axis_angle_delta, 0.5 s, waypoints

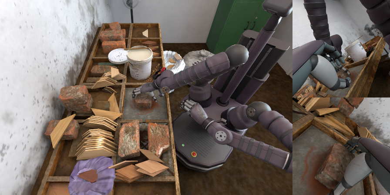R 388 -383 58, 6 -8 -100, 61 -78 10, 114, tips 15 -31 134, 21 126 129, 4 123 132, -13 122 129, -29 122 111. L 313 -110 150, -14 -73 -67, 13 66 -74, 43, tips 15 -13 140, 21 -71 140, 4 -71 141, -13 -72 136, -28 -74 121. Camera 845 85 892, -44 -45 -78, -71 71 0

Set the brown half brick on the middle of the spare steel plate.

right position: -0.4 0.3 9.6; rotation: -0.80 -0.61 0.00 6.4; thumb: 0.0 -0.5 -0.2; index: 0.0 -0.6 0.5; middle: 0.0 -0.3 0.2; ring: 0.0 -0.1 0.0; little: 0.0 0.0 0.0
left position: 0.0 0.0 0.0; rotation: 0.98 -0.05 -0.17 0.1; gripper: 4.3; thumb: 0.0 0.0 0.0; index: 0.0 -0.1 0.0; middle: 0.0 0.0 0.0; ring: 0.0 0.0 0.0; little: 0.0 -0.1 0.0
